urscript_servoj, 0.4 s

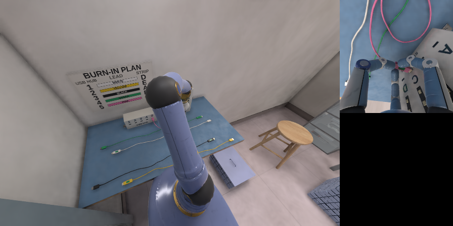R joints -22 32 -54 109 36 50 -47, 492 -150 824, 11 -2 -99, 99 -2 12, 11, tips 0 -11 131, 14 4 133, -14 5 133. Torso joints 395. Base. Camera 14 122 1419, 64 -25 -73, -37 -93 0
servoj([-0.3874, 0.5512, -0.9383, 1.8946, 0.6225, 0.8753, -0.8272])
rq_move(235)
set_thumb([0.000, -0.011, 0.131])
set_index([0.014, 0.004, 0.133])
set_middle([-0.014, 0.005, 0.133])
set_torso([0.395])
set_base([0.000, 0.000, 0.0000])

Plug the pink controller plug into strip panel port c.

servoj([-0.4021, 0.5152, -0.9487, 1.9514, 0.6850, 0.7979, -0.8892])
rq_move(255)
set_thumb([0.000, -0.009, 0.130])
set_index([0.005, 0.003, 0.128])
set_middle([-0.005, 0.003, 0.128])
set_base([0.000, 0.000, 0.0001])
